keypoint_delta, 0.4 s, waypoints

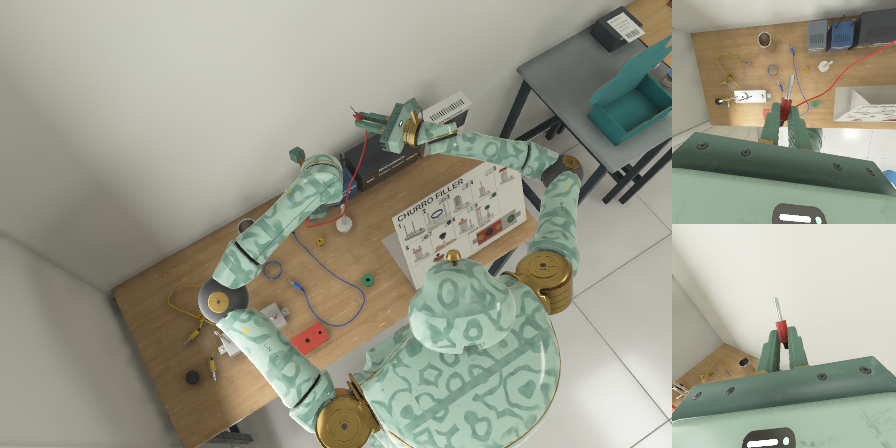R 5 1165 757, -90 18 39, 39 -3 92, 12. L -121 1114 499, -23 96 15, 94 19 28, 12. Base. Camera 1624, -5 92 38, 100 5 0

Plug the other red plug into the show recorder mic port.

R501501502506499511496500488 L502500502487498496510503503 B524412513
